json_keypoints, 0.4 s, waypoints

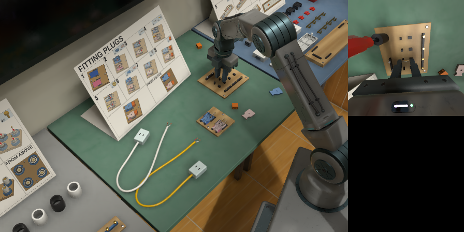R 527 -327 795, 0 0 -100, -95 31 0, 23. Base. Camera 147 788 1932, 30 -57 -76, -90 -44 -2
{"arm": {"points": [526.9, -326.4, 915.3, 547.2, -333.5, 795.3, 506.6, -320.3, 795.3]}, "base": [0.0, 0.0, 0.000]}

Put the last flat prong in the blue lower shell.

{"arm": {"points": [526.2, -320.1, 934.4, 535.5, -324.3, 814.4, 516.9, -317.0, 814.4]}}
